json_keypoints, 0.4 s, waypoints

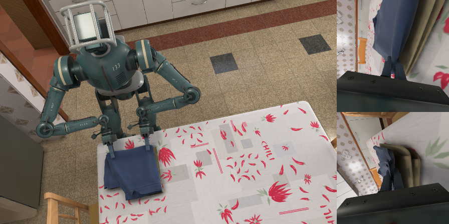R 425 -85 64, 85 6 -52, -52 -1 -86, 8. L 421 117 63, 85 -6 -52, -52 0 -85, 9. Base. Camera 1037 280 1404, -52 -1 -85, 17 98 -11
{"right": {"points": [322.3, -91.8, 125.6, 431.9, -84.5, 75.3, 417.7, -84.7, 51.8]}, "left": {"points": [319.2, 124.3, 125.4, 413.5, 116.8, 50.1, 428.9, 116.8, 75.1]}, "base": [0.0, 0.0, 0.000]}

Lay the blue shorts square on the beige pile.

{"right": {"points": [322.2, -92.2, 125.8, 438.4, -84.3, 86.5, 410.7, -84.8, 40.8]}, "left": {"points": [319.0, 124.0, 125.9, 409.0, 116.6, 43.9, 432.4, 116.5, 81.6]}, "base": [0.2, -0.5, 0.000]}
